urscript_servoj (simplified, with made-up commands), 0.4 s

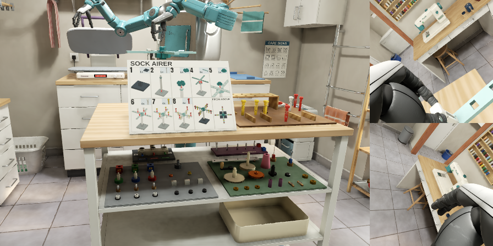R joints 22 69 26 97 70 -100 -3, 389 -552 1311, 0 0 -100, 100 0 0, 96, tips 15 -12 123, 21 106 124, 4 106 125. L joints 74 41 -64 133 56 -87 53, 392 89 1235, 5 -2 -100, -86 50 -5, 6, tips 16 -33 124, 16 -63 126, 7 -45 62. Torso joints 494. Base. Camera 1560 1115 1208, -78 -56 -27, -59 81 2
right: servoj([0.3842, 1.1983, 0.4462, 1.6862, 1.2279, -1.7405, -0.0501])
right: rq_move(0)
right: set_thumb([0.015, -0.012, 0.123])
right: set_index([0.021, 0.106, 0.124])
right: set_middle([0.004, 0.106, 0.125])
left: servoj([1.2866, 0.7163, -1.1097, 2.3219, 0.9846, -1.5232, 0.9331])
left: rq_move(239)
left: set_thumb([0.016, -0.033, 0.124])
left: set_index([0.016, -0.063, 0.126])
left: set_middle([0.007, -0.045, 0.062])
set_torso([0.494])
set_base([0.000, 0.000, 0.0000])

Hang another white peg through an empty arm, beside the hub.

left: servoj([1.1907, 0.7372, -1.1686, 2.3290, 0.8555, -1.4532, 0.9213])
left: rq_move(255)
left: set_thumb([0.017, -0.043, 0.121])
left: set_index([0.016, -0.053, 0.123])
